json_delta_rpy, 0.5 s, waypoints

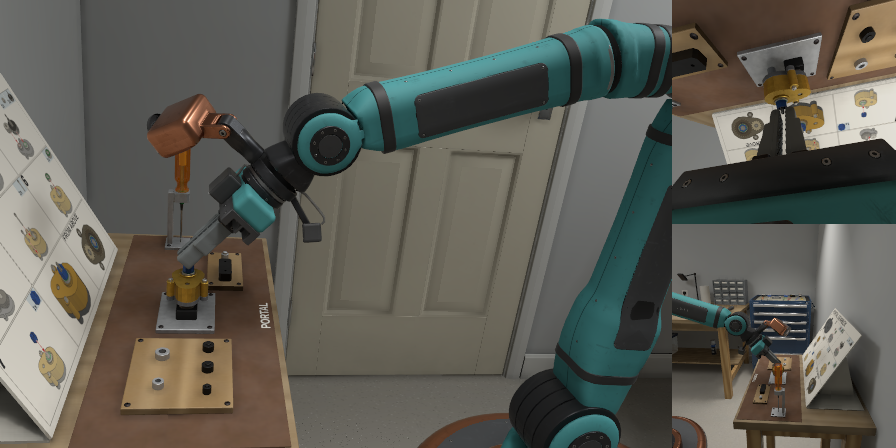R 668 -1 80, 68 -2 -73, 3 100 0, 6. Camera 691 760 433, -24 -90 -36, -97 22 11

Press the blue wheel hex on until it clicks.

{"arm": {"position": {"x": 0.2, "y": -0.2, "z": 3.8}, "rotation": {"roll": 0.3, "pitch": 0.5, "yaw": -0.5}, "grip": 0.18}}
